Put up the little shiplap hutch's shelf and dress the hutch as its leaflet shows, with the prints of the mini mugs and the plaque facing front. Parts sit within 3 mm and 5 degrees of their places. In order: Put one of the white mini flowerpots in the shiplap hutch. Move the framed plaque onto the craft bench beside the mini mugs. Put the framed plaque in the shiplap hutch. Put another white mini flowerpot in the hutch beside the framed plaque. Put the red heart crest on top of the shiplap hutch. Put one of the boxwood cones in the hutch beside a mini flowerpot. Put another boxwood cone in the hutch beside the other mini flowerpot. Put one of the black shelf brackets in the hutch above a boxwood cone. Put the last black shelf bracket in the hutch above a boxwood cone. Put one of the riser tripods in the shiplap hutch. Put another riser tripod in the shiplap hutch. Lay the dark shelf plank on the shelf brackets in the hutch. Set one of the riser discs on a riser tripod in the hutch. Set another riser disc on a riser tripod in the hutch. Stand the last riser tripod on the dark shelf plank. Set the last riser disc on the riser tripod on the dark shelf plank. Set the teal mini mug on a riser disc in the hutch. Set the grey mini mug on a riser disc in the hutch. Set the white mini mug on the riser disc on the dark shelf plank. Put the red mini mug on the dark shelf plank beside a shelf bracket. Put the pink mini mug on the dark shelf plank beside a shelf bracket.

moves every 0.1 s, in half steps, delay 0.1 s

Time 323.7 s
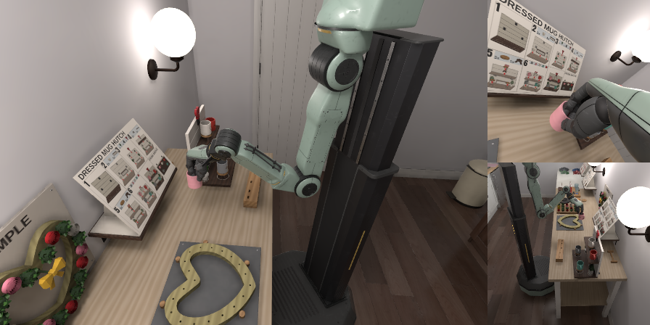C535 R455651450487599511437483575002t519546648i531568650m508568650r487551567e552652437

R514490605503530499500
R507494606503530499500
R502498606502528501500
R495498608502530501500
R489500607502530501500
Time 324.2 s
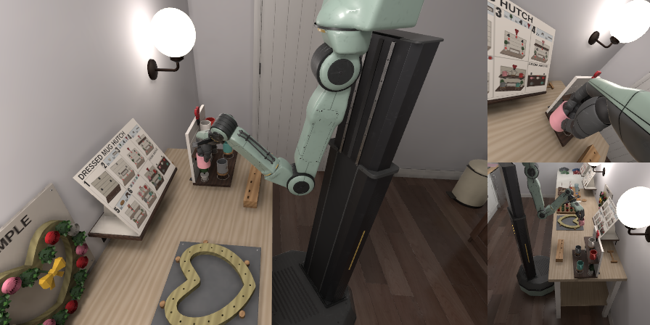C535 R457650476491599513457484589002t519546648i531568650m508568650r487551567e549651440

R483504604502530501500
R479508605504532500500
R474510605504534500500
R471514599502530501500
R467518593502520501500
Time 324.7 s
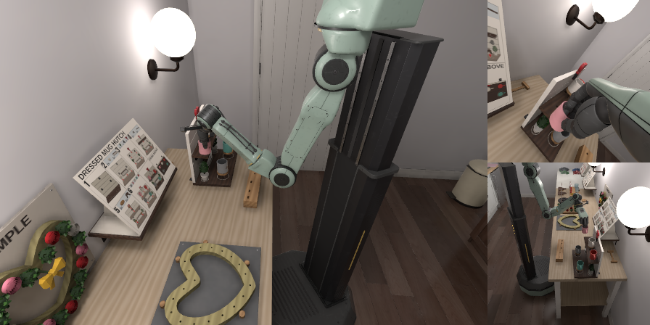C535 R451653508496599515487484598002t519546648i531568650m508568650r487551567e532647448

R469518578504512502500
R476518557
R484520535
R493520516
R496514505t503521492m499489494r499501500
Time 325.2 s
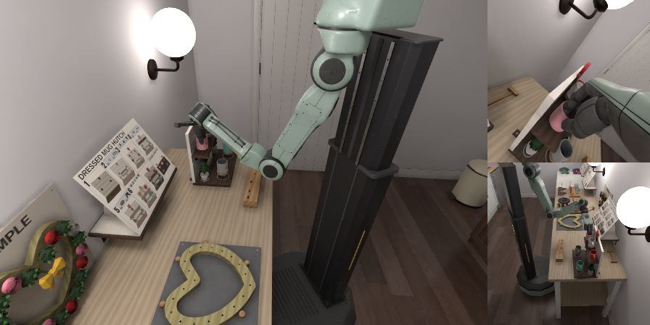C535 R446659522496599516492483598002t519546648i531568650m508568650r487551567e526645453

R499506502
hold
hold
hold
R498504499502502501500
R497508497502504501500
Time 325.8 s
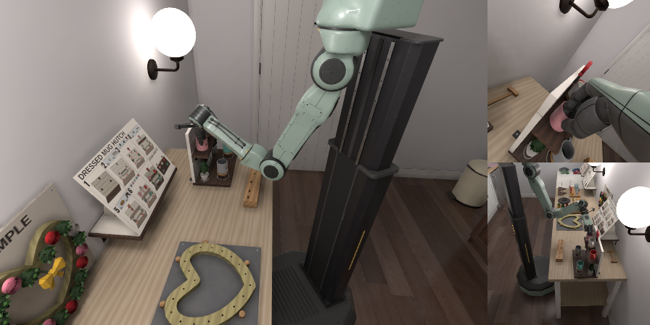C535 R446660522496598517492483598002t519546648i531568650m509568650r486552567e527645453

R499510497
R500508500
R500504500
hold
hold
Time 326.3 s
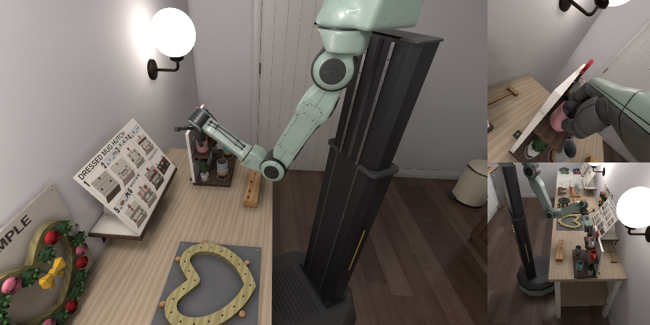C535 R445662522496598518494482598003t519546648i531568650m509568650r486552567e527645453

Rt502511496i499495498m499494497
Rt501500500i500499500m500499500
Rt500499500i500501500m500501500
hold
Rt500500499i500501500m500501500
Rt500499500i500501500m500501500
Rt500495500i500505500m500505500r500500501
Rt500493500i500507500m499506500r500498505
Rt500495500i500507500r500499506
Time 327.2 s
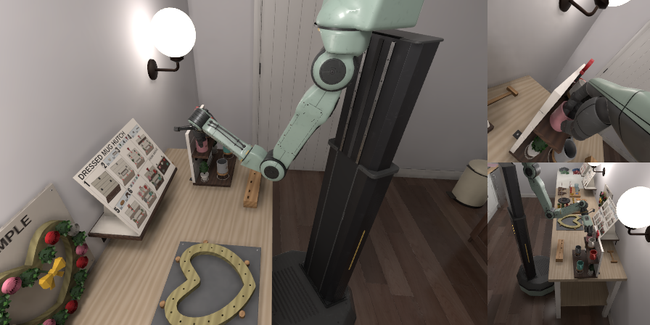C535 R445662522496598518494482598011t519542649i531572650m509572650r486552568e527645453

Ri500502500m499501500r501499506
R500496500i500498500m500499500r501499506
R500486500r501499505
R500476500r500498505
R500472500
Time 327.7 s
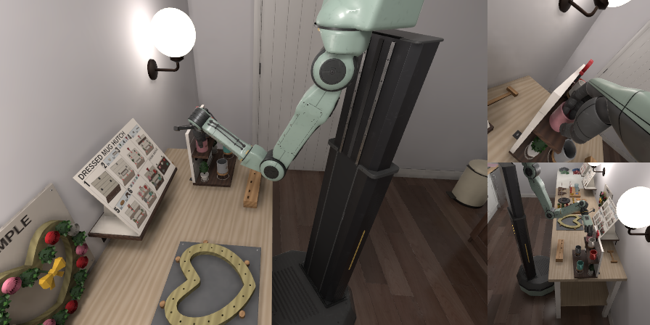C535 R445660522496598518494482598017t519538648i531574650m508574650r487549577e526645453

R500476500
hold
hold
hold
R505484498t500496500i500504500m500504500
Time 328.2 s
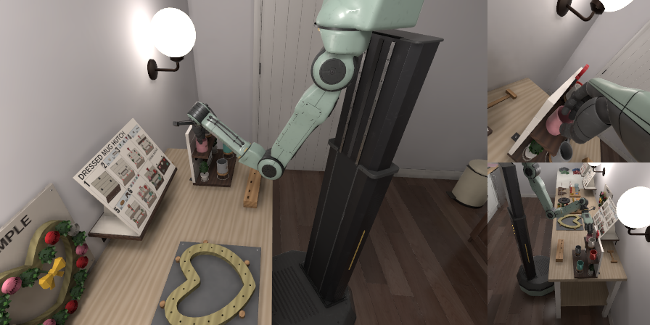C535 R445656522496598518494482598017t519538648i531574650m508574650r487548580e525644454

R514468493t500493500i500508500m500507500
R533458486t500490500i500511500m500510500
R553454480t500489500i500512500m500511500
R569456474t500488500i500511500m500512500
R578462469t500488500i500511500m500512500
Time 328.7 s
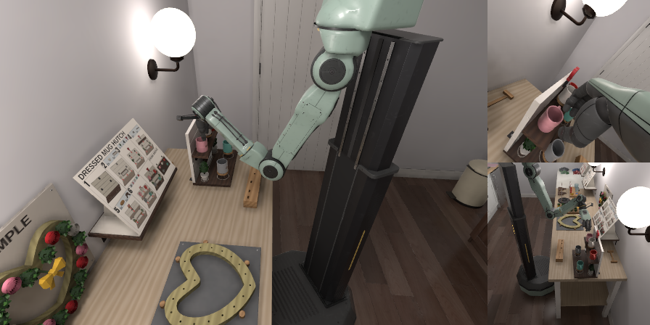C535 R452647519495598518494482598037t519528649i531584650m508584650r487548580e527645453

R570474472t500488500i500511500m500511500
R556488479t500488500i500511500m500511500
R537506486t500489500i500511500m500511500
R521516492t501489500i500511500m500511500
R508512497t501489500i500511500m500511500
